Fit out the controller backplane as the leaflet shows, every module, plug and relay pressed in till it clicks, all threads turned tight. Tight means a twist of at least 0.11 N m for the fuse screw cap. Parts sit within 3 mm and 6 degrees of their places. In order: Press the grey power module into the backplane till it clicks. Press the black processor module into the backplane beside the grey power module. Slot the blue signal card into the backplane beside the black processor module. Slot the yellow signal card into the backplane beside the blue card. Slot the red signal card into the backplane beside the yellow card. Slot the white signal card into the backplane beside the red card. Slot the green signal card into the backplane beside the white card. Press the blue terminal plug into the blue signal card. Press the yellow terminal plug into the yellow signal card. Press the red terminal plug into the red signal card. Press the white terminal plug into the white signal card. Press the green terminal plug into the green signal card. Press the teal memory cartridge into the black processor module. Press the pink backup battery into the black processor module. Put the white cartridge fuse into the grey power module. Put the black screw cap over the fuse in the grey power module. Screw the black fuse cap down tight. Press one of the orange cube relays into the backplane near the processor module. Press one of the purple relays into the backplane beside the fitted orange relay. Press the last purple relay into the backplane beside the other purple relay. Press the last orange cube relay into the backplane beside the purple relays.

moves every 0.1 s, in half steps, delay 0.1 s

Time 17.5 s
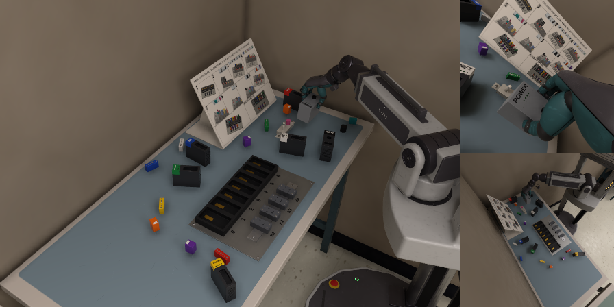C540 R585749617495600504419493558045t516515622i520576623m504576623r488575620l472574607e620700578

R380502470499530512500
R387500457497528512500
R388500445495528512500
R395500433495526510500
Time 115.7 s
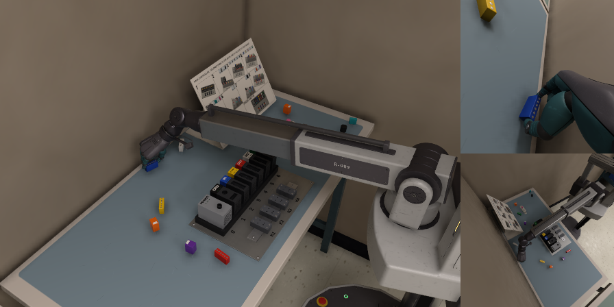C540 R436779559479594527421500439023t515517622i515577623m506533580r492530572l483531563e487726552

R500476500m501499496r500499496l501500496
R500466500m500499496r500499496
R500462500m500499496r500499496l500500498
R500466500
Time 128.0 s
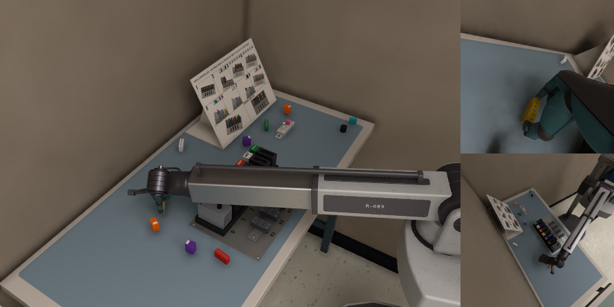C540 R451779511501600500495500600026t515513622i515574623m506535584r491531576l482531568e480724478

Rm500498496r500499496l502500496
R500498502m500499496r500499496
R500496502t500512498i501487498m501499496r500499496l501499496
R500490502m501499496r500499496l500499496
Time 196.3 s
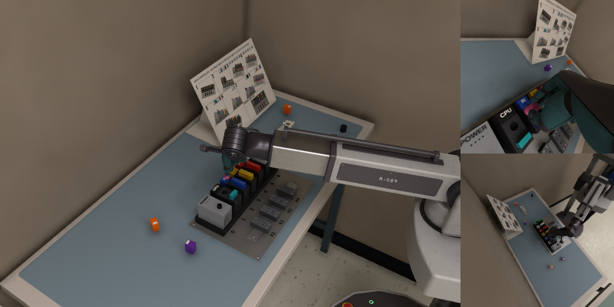C540 R506746513492600496516505599009t515536621i524560622m506560623r492528564l483531556e534695482

R492532477498506500500
R495528490t501507498i499497500m500495498
R498518498
R500508502
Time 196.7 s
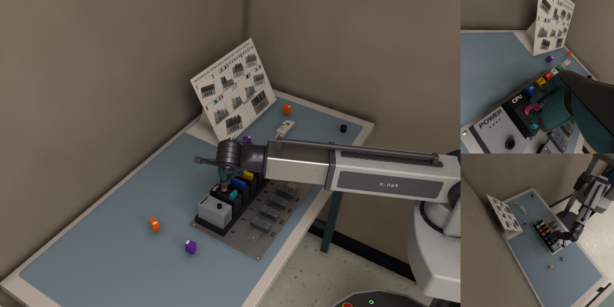C540 R504752506492600496522506597009t515536621i524560622m506560623r492528564l483531556e530700476

hold
hold
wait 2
R500502504
R502502504t500509497
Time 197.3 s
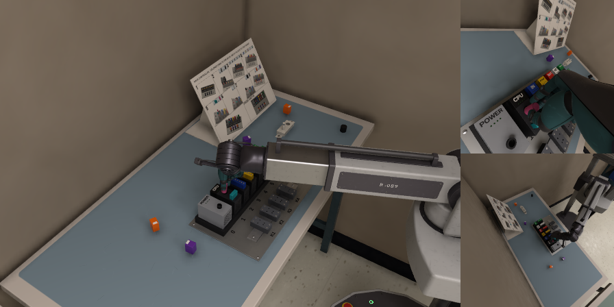C540 R504753506492600495522506597010t515535622i523560622m506560623r492528564l483531556e531700477

Rt500510497i499495499m500493498
hold
Rt501511497
R498500502t501512496m500493497
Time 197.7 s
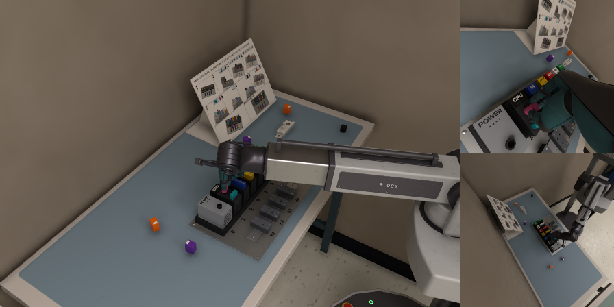C540 R504753506492600495522506597009t515535622i523559622m506559623r492528564l483531556e531701477

R496498504500502496500
R494498506503502492500
R494502506t501513495
R498508504500500498500i499495499
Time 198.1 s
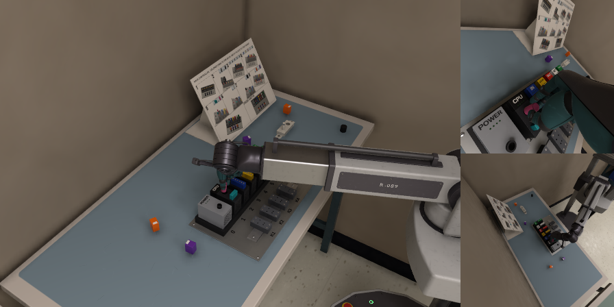C540 R503753507495600497523504597009t515535622i523559622m506559623r492528564l483531556e528701477

R502510504
R504508504m499492496
R504506504
R504506504
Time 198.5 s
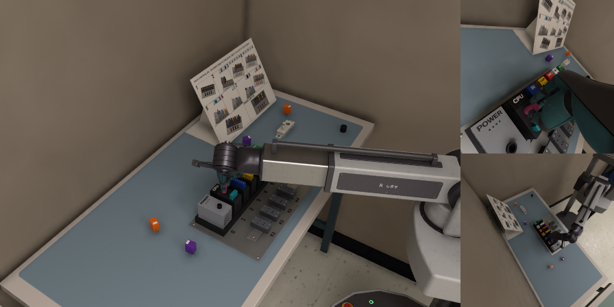C540 R504755508495600497523504597009t515535622i523559622m506559623r492528564l483531556e528702477

R502506504502500498500
R498504502504500494500
R494506498507500491500
R492508497509500489500
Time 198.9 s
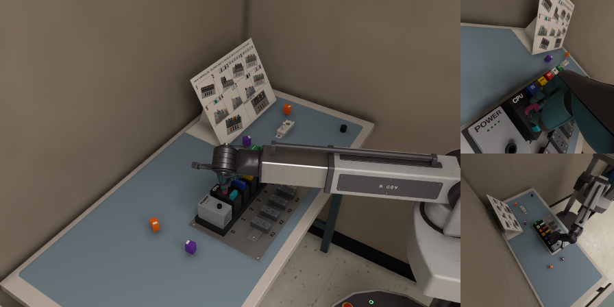C540 R504756508498600499523501597009t515535622i523559622m506559623r492528564l483531556e528703477

hold
R498504500
hold
hold
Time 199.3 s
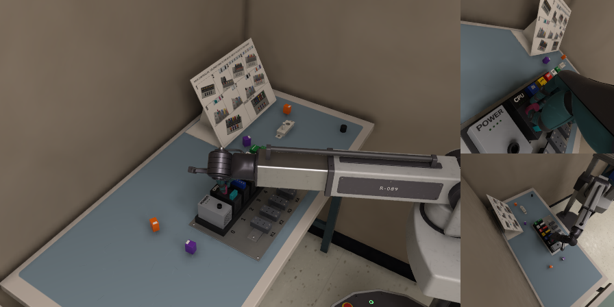C540 R504756507502600502523497597009t515535622i523559622m506559623r492528564l483531556e525705475

R500506502498500504500t502516494i499494499m500492497
R502510504495500508500t502520492i499492498m500490496
R502516502t502521491i499491497
R500520502m500489495
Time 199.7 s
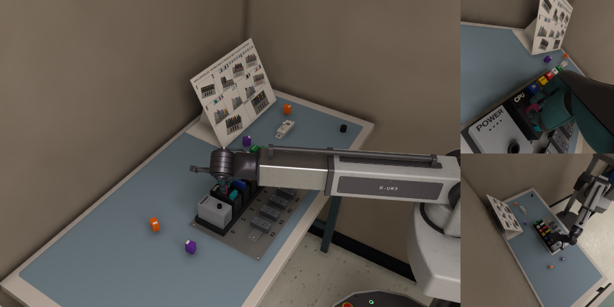C540 R504757508499600501523500597008t515535622i523559622m506559623r492528564l483531556e526705476

R498520502
R496522502
R496518502
R498514502
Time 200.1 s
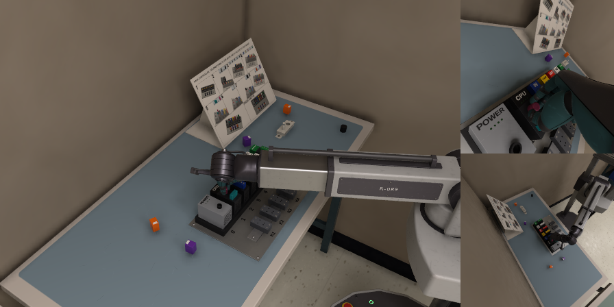C540 R504759507499600501523500597008t515536621i524559622m507559623r492528564l483531556e526707476

R498508502
R498502502t502515494i499494498m499492496
R498500502t500505498i499498499m500497499r500500499
R498500502t500499500i500501500m500501500r499500500l499500500
Rr499500500l500500499
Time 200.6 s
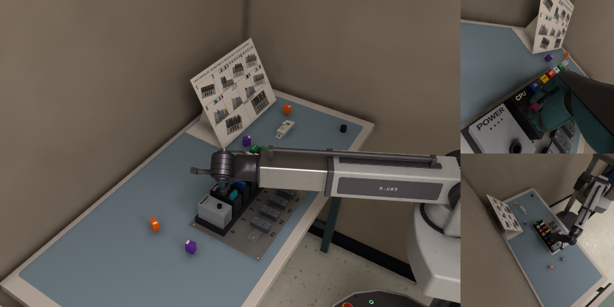C540 R504759507499600500523500597009t515535621i524559622m506559623r492528564l483531557e526707476

Ri500501500m500501500r501500500l501500500
Rt500500499i500501500m500501500r501500500l501500500
Rt500498500i500503500m500503500
Rt500492500i500508501m500509500r499500503l500500502
Rt500489500i500511501m500513499r499499505l500500508
Rt500492501m500509500r499501508l500500506
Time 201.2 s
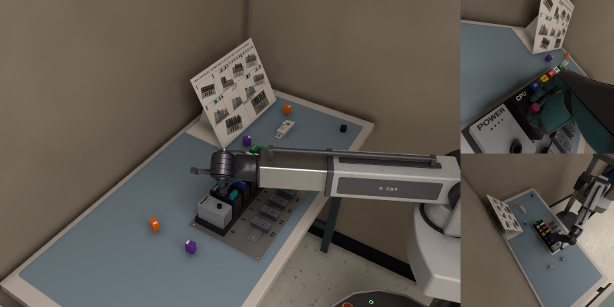C540 R504759507499600500523500597022t515529622i524566623m507566623r492528566l483531557e526707476

Rt500496500i500504500m500503500l499501509
R500494502t500506500i500496500m500496500r499503508l499502509
R500480502
R503468512m500495500
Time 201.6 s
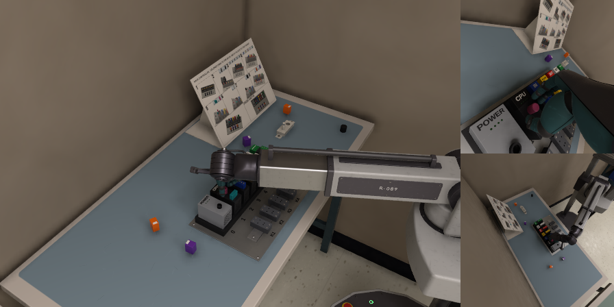C540 R504758507499600500523500597029t515526622i524570623m507570623r491530576l482532568e526706476

R507460535500494500500t500503500i500495500m500496500
R515464565500490500500m500496500
R522484598500486500500t501504499m500499499r500500499l501500500
R529504617500482500500t500499500i500499500m500500501l501500501
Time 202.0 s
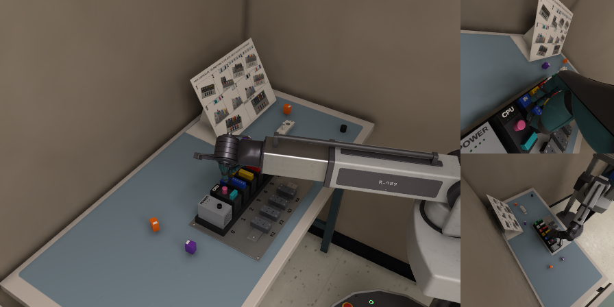C540 R506750518499600500518500598019t515530622i524564623m507565623r491531578l482532570e529700482

R534510623502480500500t500501500i500499500m500499500
R537512619502482500500t501507498i499495499m500496499r500499497l501500499
R543512620502482498500t500500501i500501500m500499500r500500499l500500501
R545512616502482498500i500501500
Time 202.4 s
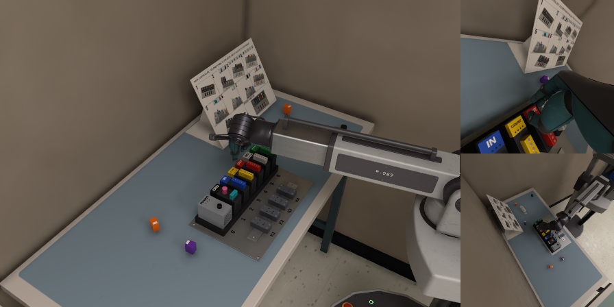C540 R514752544499600499503501600013t516534621i523561623m507563622r491531578l482532569e539701504

R549512614502482500500t499496501r500500501
R555512613502482500500i500501500
R561512613502482500500
R565512610502482500500r500500499
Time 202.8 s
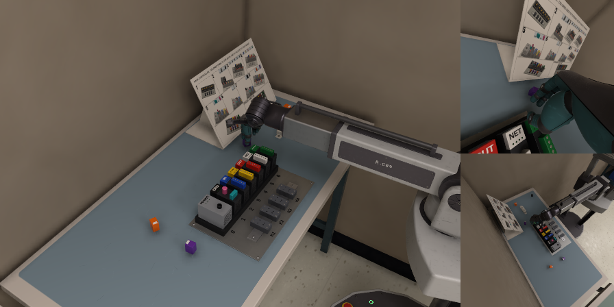C540 R525755569500600500489500599018t515531622i523564623m507564623r491531579l482532570e551703525

R570514606502482500500
R574514602502482500500
R577512596502482500500
R581512595502480500500
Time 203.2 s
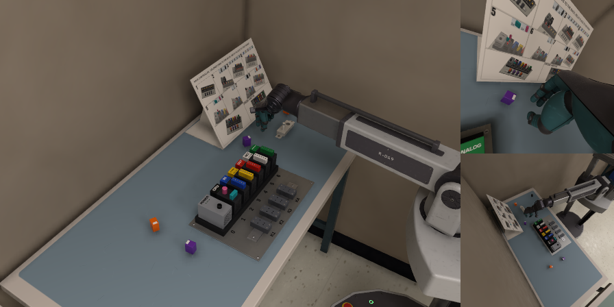C540 R541757592500600500475500597018t515531622i523564623m507564623r491531578l482532571e566705545

R579512589502482498500
R576512580502484498500
R563510565500486500500
R546506548500490500500
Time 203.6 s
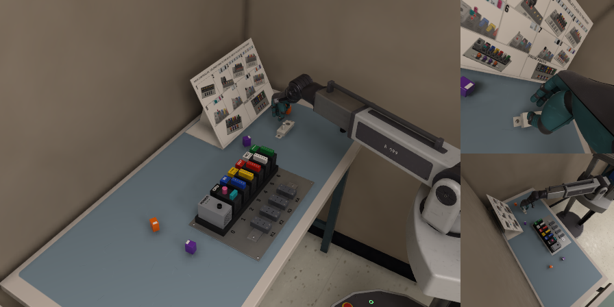C540 R558760610500600500462500593018t515531622i523564623m507564623r491531578l482532571e583707563

R531504533502492500500
R519504520
R506502506500498498500
hold
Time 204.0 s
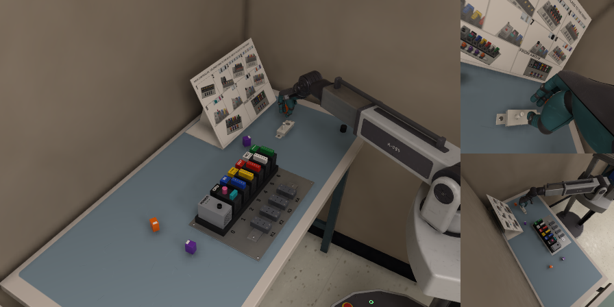C540 R564761617500600500457500591018t515531622i523564623m507564623r491531578l482532571e591708571

R498500500
hold
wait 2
R496500498
hold
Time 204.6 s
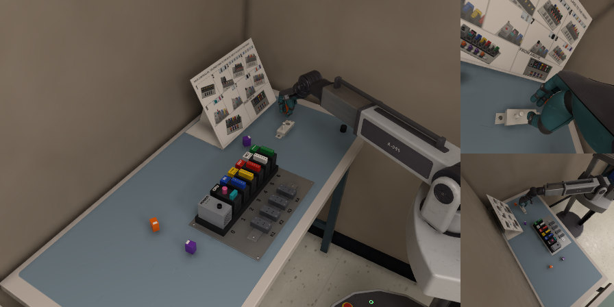C540 R564761617501600500457500590018t515531622i523564623m507564623r491531578l482532571e591708571

R498500498
hold
hold
R500518498
R500536496498500502500t500501500i500499500m500498500
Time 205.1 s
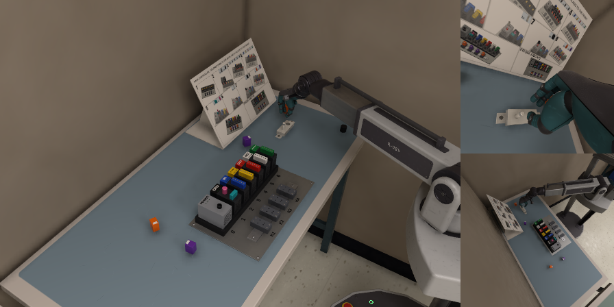C540 R564761616501600500457500590018t515531622i523564623m507564623r491531578l482532571e591708571

R500546498t500504500i500496499m500495500
R500550500
R498542500t500504500i500497500m500495500
R498524500t500504500m500495500
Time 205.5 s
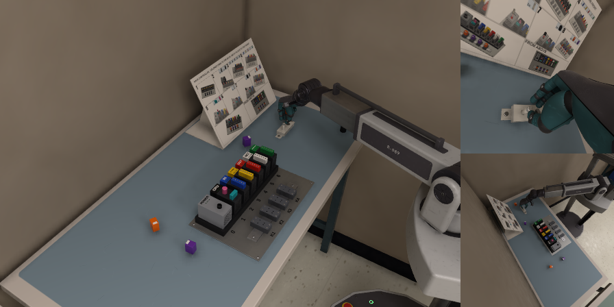C540 R564770616500600499457501590012t515534622i523561622m507560623r491531578l482532571e592716571

R498512500m500495500
Rt500504500i500498500m500495500
Rt500504500i500496499m500495500
Rt500504500i500496499
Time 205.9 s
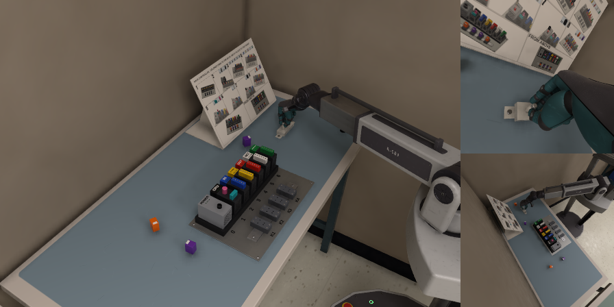C540 R564774616500600499457501590004t515538622i523560622m507555623r491531578l482532571e592719571

Rt500501499i500499500m500499499
Rt501506497i499498499m499498498r500499497l501500499
Rt501509496i499497499m499497498r500499496l502499496
Ri499496499
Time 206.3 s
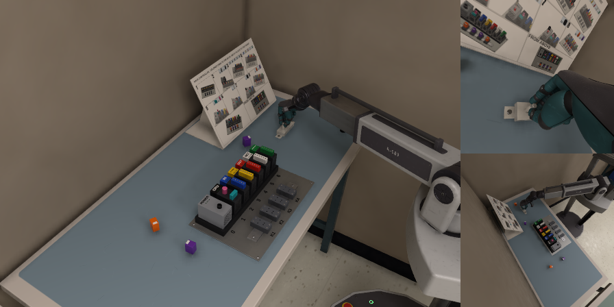C540 R564774616500600499457501590002t515539622i524559622m506552623r491531578l482532570e592719571

R498496500t501505498m500499500r500499496l502499496
R498490500t501501500i499496499r500499496l501499496
R498484498r500499496l501500497
R498476498r500499496
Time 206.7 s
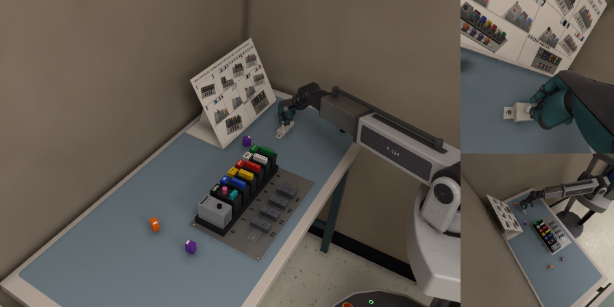C540 R564773616500600499457501590000t515540621i524559622m506551622r491530574l483531565e592718571

R498468500t501504499r500499496l500501499
R500462500l500500499
R500466500r500500497
R498474500r500500497l501500499
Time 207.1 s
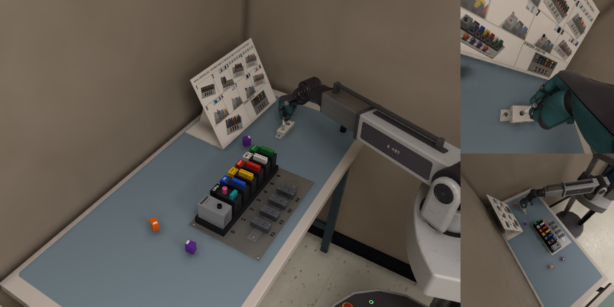C540 R564766616500600499457501590000t515540622i523559622m506550622r492529570l483531562e592712571

R498486500m500499499
R498496500r500500497
hold
hold
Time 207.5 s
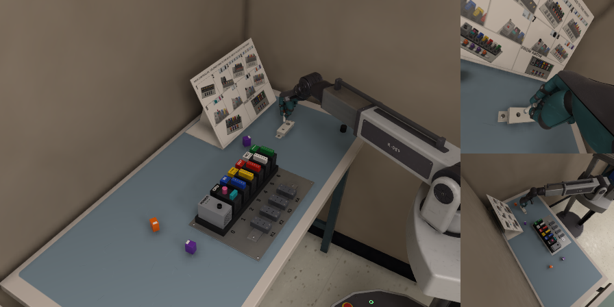C540 R564762616500600499457501590000t515540622i523559622m506550621r492529569l483531560e592710571

R496488498
R493474493
R481460480498496500500
R469452465498494500500
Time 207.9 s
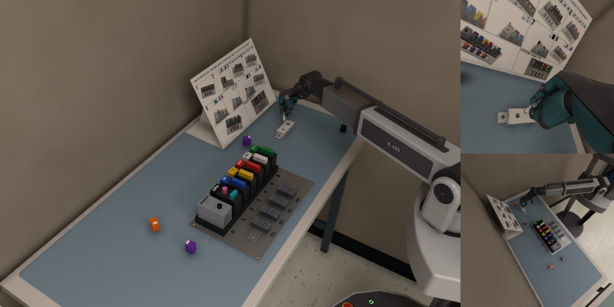C540 R564760615500600499457501590000t515540622i523559622m506550621r492529568l483531560e591707570

R450458446498492500500
R435470429496488500500t501504498
R430480420494486500500
R428486418494488500500t501505498i500496499r500500497l501500500
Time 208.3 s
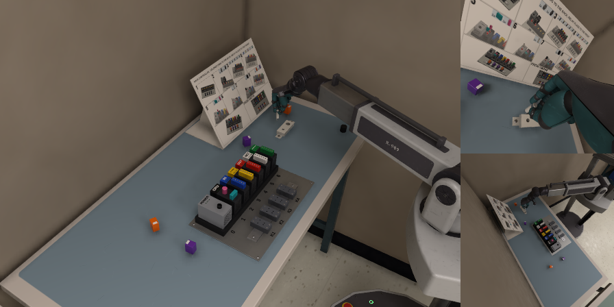C540 R554751604500600497451502587000t515540621i523559622m506550621r492529568l483531560e585700562

R430488416496488500500t501506498i499495499l501500499
R434490417496488502500r500500496l501500498
R435490413494488502500m500498500
R437490411494488502500i499494498m500498499r500500497l500500499
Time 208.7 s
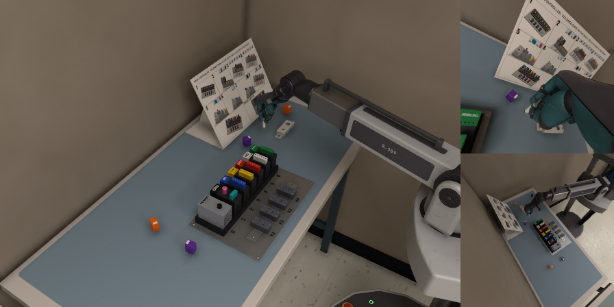C540 R539748585501600495444505582000t515540621i523559622m506550621r492529567l483531559e574697549

R441490413496488502500t502507498r500500497
R443490409496488502500
R447490407494488502500
R449490406494488502500
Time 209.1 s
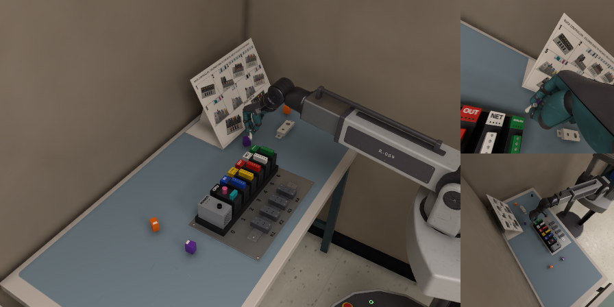C540 R526746565501600492437507577000t515540621i524559622m506549621r492529564l483531557e566694534

R453490406494488502500
R456490404496488502500
R458490402496488502500
R462490403494488502500
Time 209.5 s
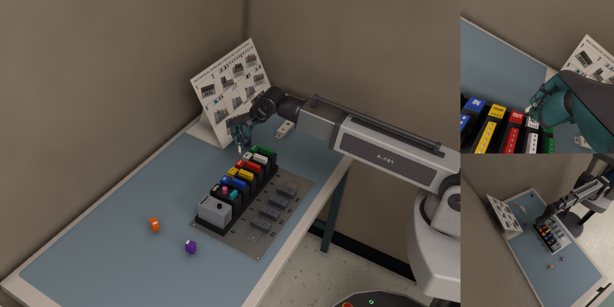C540 R516743544501599489430508571000t515541621i524559622m506549621r492529564l483531557e559692519

R466490403494488502500
R466490399494488502500
R468490399494488502500
R472490401496488502500
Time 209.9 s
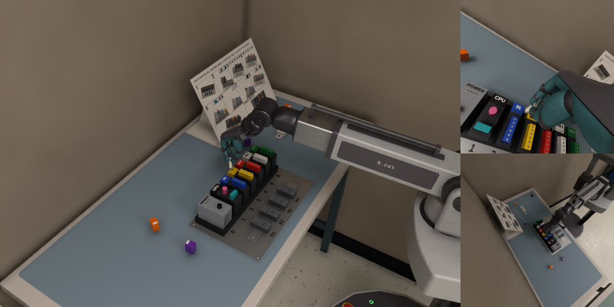C540 R508741521501599486424510564000t515541621i524559622m506549621r492529564l483531557e554690503

R477496410496490502500
R480502420494490502500
R481510434496492502500
R484520447496494502500
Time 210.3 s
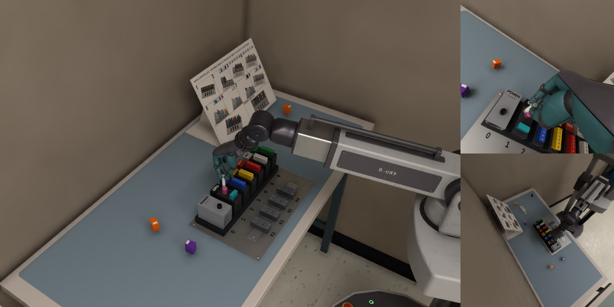C540 R503740501501599483419511557000t515541621i524559622m506549621r492529564l483531557e551690489

R491528463496494502500
R496530480t502505498m500500501
R497524492t502504498i499495499m500501501
R498518498r499501500l501500502
